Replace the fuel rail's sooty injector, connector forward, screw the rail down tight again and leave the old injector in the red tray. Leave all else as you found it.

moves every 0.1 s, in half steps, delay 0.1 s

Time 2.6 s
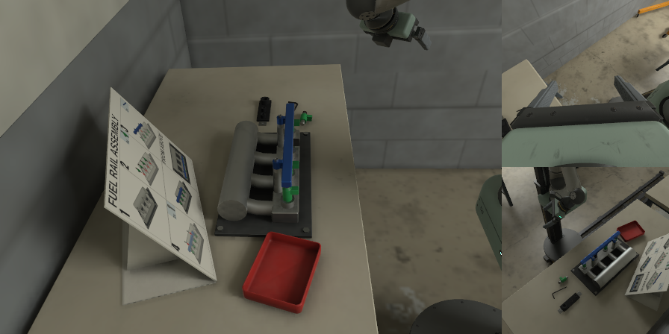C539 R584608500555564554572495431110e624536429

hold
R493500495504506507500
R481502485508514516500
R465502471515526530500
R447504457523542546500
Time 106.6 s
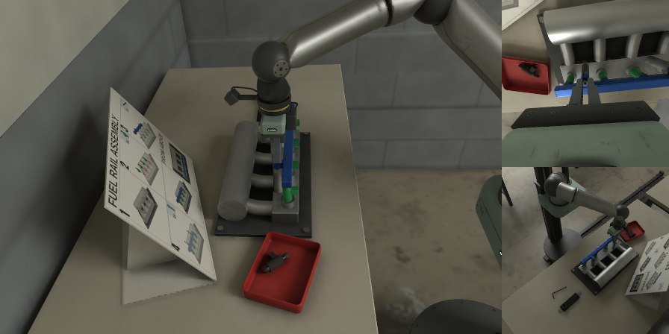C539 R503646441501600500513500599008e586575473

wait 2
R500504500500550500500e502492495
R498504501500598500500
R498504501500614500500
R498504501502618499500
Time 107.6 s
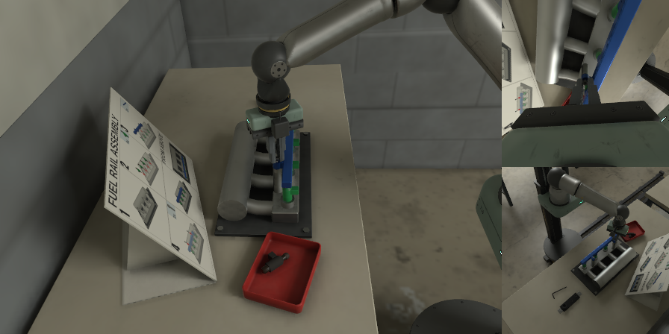C539 R503646441500600500598500519008e587565464

R501504502500618500500
R503504501501618497500
R503504501501618497500
R503504501499618498500e498482470
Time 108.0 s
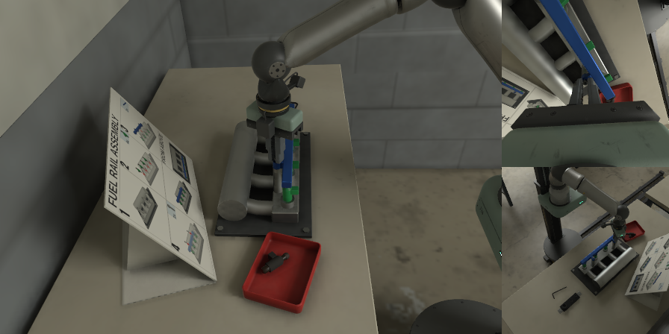C539 R503646441500600500577500436008e588561456

R503504501500618500500
R504504500501618497500
R504504500501618497500
R504504500499618498500e497492472
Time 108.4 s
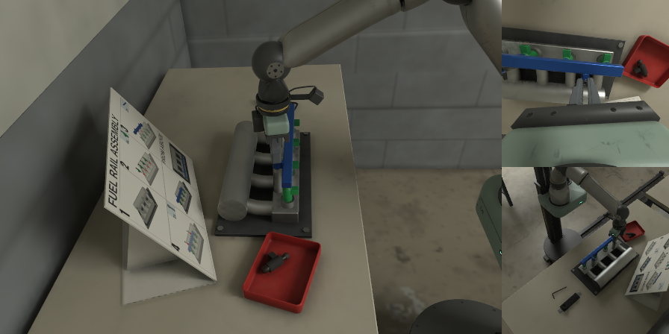C539 R502646441500600500498500400008e587557449

R504504498500618500500
R504504498499618498500
R504504498499618498500
R503504496499616498500e496494475
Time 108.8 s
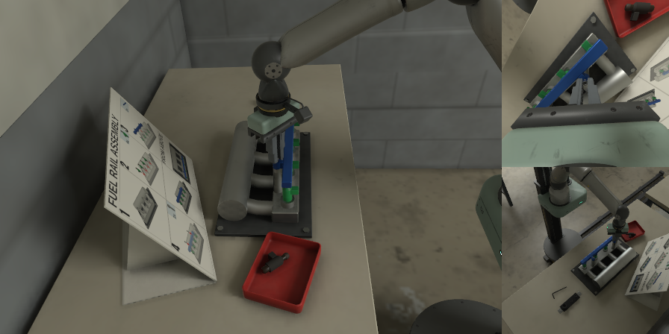C539 R503646441500600500421500439008e587555442

R503504496500618500500
R503504496500618500500
R501504497500616500500
R501504497500608500510
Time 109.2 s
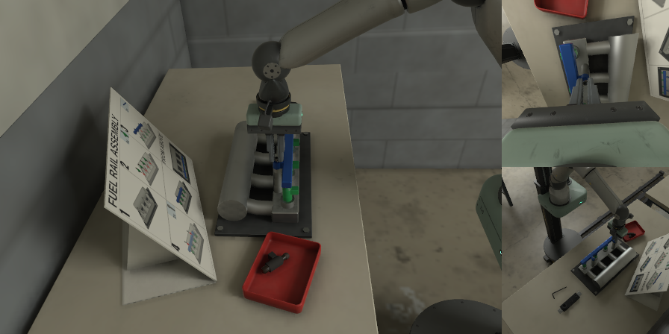C539 R503646441500600500403500524008e586553436

R501504497500568500508
R499502498500524500500
hold
R500500500500492500500e501502511
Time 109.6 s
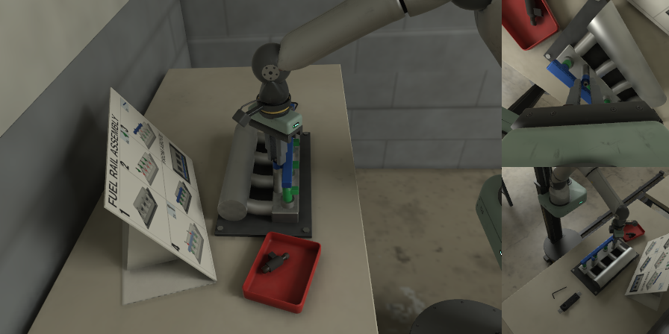C539 R503647441500600500427500569016e586553432

R500500500500452500500
R501500502500408500500
R499500498500388500500
R500500500499384498500
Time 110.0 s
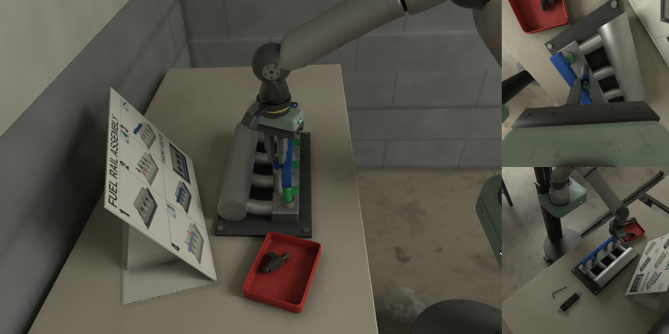C539 R503647441500600500407500538016e586553435

R500500500499384498500
R500500500498384501500e504508534
R500500500498386501500
R501500502500386500500
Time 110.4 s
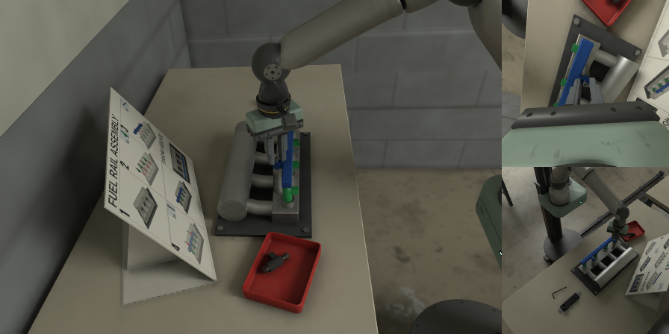C539 R503647441500600500413500452016e587554441

R499500498500384500500
R500500500500384500500e500512536
R500500500500386500500
R500500500500386500500
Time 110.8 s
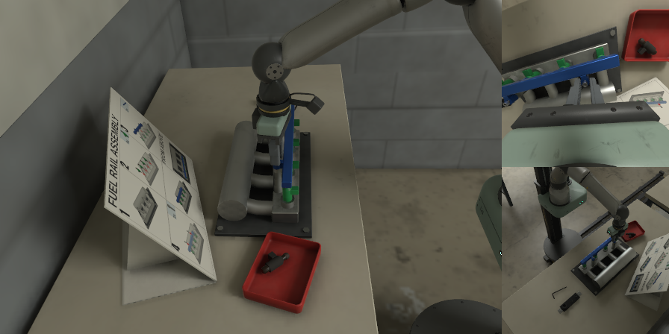C539 R503646441500600500483500402016e587556448

R500502500500384500500
R500502500500384500500e498520537
R500500500500386500500
R500500500500384500500
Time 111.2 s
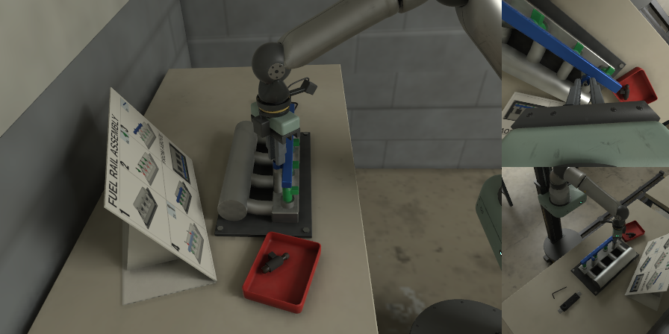C539 R503647441500600500565500424016e588560455

R500500500500384500500
R500500500500384500500e498526537
R500500500500384500500
R500502500500386500500
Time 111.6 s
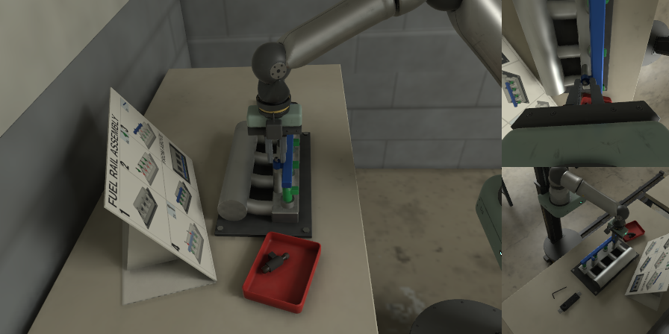C539 R503646441500600500600500504016e587565463

R500502500500386500500e497530533
R500500500500384500500
R500500500500384500500
R500500500500392500484e494532528
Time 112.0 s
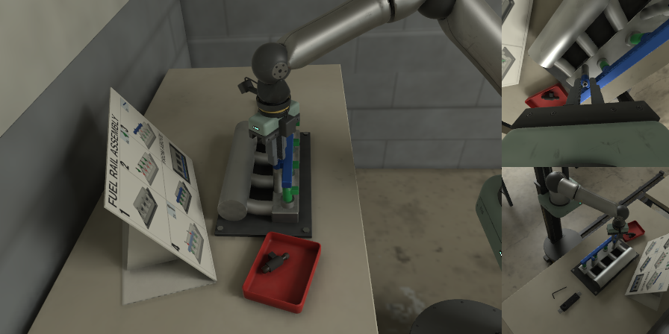C539 R503647441500600500560500580016e587571470

R500502500500434500500
hold
R500500500
hold
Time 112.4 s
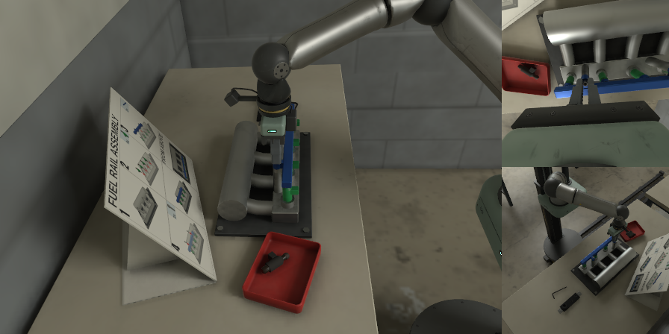C539 R503646441500600500512500599009e586575474

hold
R500500500500550500500
R500498500500598500500
R500498500500614500500
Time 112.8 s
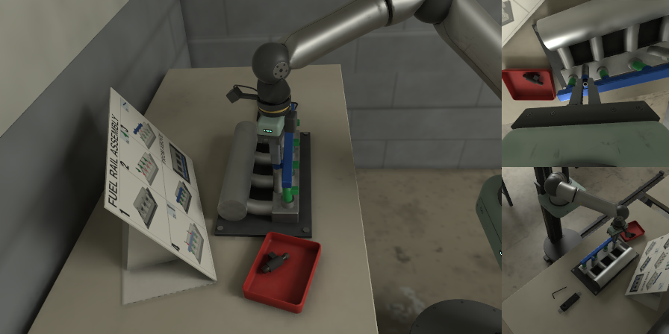C539 R503646441500600500538500592008e586574473

R500498500500616500500e504474473
R500498500500616500500
R500498500500616500500
R500498500500616500500
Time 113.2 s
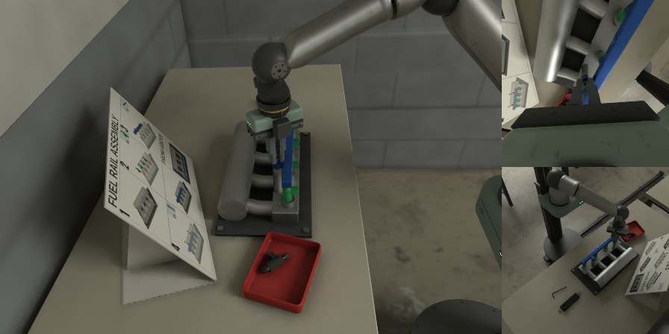C539 R503647441500600500596500529008e587567466

R500498500502616499500
R500500500502616499500e500480469
R500500500500614500500
R503500501500614500500
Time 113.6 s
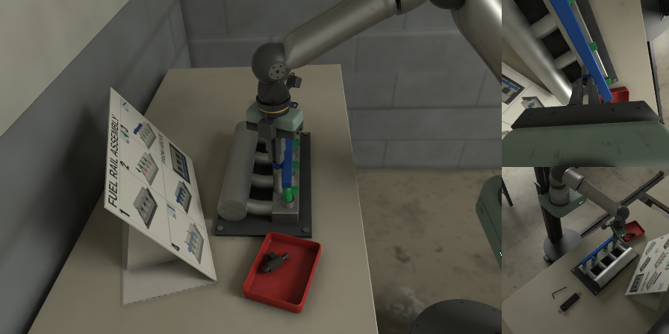C539 R503647441500600500582500443008e587562458

R503500501500614500500
R502500499499616498500
R502500499499616498500e497488472
R502500499501616497500
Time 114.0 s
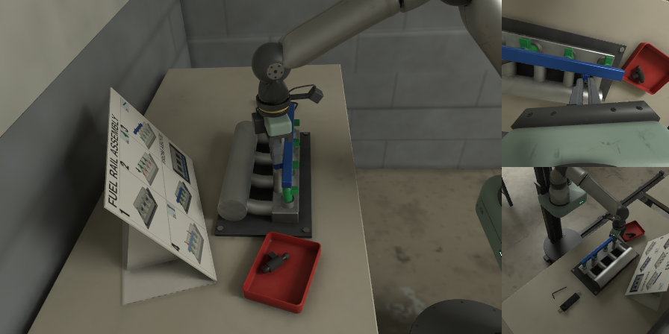C539 R503647441500600500508500400008e588558451

R502500499499616498500
R502500499500616500500
R502500499500614500500
R502500499500614500500e499494476
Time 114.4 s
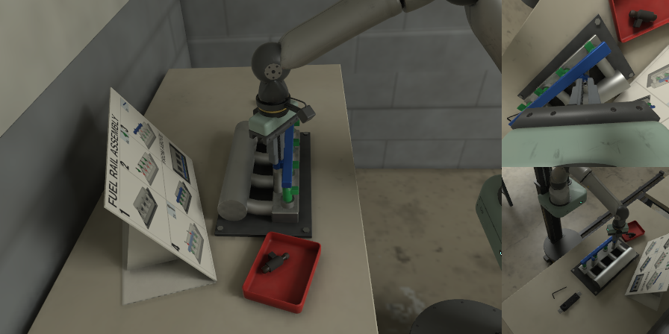C539 R503647441500600500427500432008e587555444

R502500499502614499500
R501500497499614498500
R501500497500616500500
R501500497500616500500
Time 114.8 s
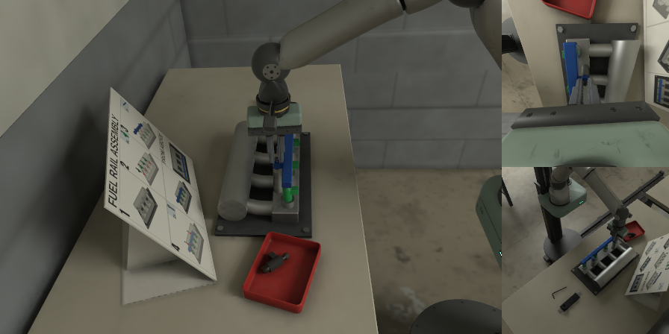C539 R503647441500600500401500513008e586554438

R501500497500608500510e496496479
R501500497500566500507
R500500500500522500500
hold
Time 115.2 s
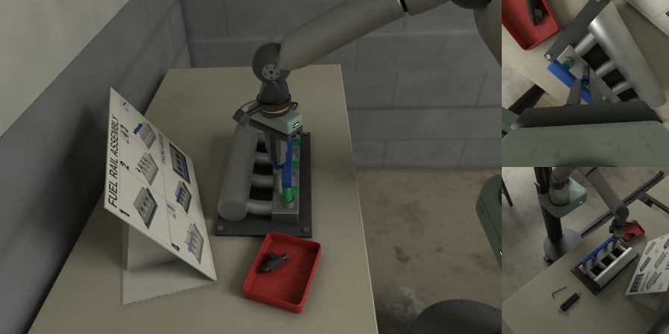C539 R503647441500600500428500569015e586553433

R500500500500492500500
R500500500500450500500
R500500500500406500500
R501500502500386500500
